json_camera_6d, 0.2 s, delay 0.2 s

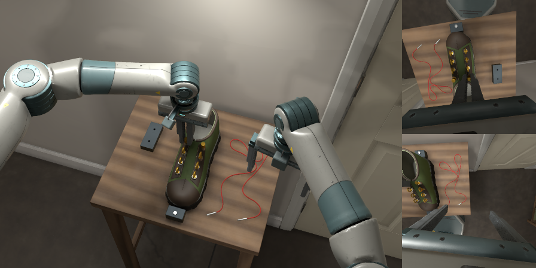R 183 105 1173, -1 53 85, 88 41 -24, 128. L -40 13 1345, 0 53 85, -96 -25 15, 11. Base. Camera 1279, 1 -53 -85
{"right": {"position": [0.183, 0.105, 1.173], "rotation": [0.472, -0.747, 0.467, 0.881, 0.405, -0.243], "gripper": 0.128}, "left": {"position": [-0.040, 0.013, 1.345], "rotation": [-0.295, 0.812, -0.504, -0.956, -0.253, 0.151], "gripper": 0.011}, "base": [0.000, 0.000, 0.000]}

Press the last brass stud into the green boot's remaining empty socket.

{"right": {"position": [0.183, 0.105, 1.173], "rotation": [0.472, -0.747, 0.468, 0.881, 0.405, -0.244], "gripper": 0.128}, "left": {"position": [-0.041, 0.020, 1.356], "rotation": [-0.295, 0.811, -0.505, -0.956, -0.253, 0.151], "gripper": 0.000}, "base": [0.000, 0.000, 0.000]}
